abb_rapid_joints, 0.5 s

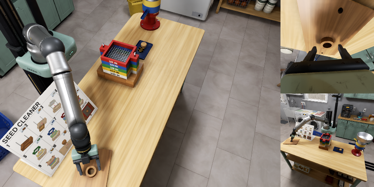R joints 26 62 -17 68 12 23 10, 645 -466 47, 31 -39 -86, 77 63 -1, 74. Torso joints 527. Base. Camera 955 -620 1052, -23 53 -82, 91 41 1
MoveAbsJ [26.0,61.5,-17.2,67.8,12.0,23.3,10.3], vmax, fine, tool0;
g_MoveTo 73.8;
Set_torso [526.9];
Set_base [0.0,0.0,0.0];

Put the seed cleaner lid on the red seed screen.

MoveAbsJ [26.5,63.0,-16.4,67.5,12.3,21.8,10.2], vmax, fine, tool0;
